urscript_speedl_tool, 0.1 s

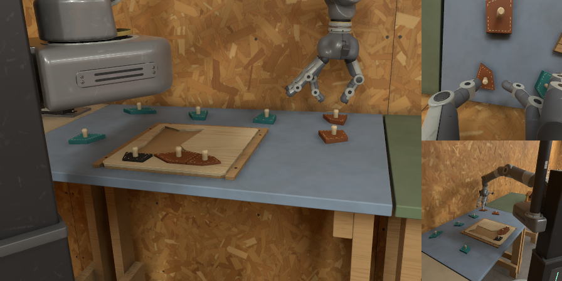R 334 284 1228, -6 100 1, -99 -6 12, 43, tips 0 -34 176, 30 122 160, 0 32 178, -30 122 160. Base. Camera 366, -1 31 95, 100 5 0

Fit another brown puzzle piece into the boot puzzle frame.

speedl(in_tool([0.000, 0.000, 0.000, 0.00, 0.00, 0.00]), a=5)
rq_move(183)
set_thumb([0.000, 0.000, 0.000])
set_index([0.000, 0.000, 0.000])
set_middle([0.000, 0.000, 0.000])
set_ring([0.000, 0.000, 0.000])
set_base([0.090, 0.000, 0.04])
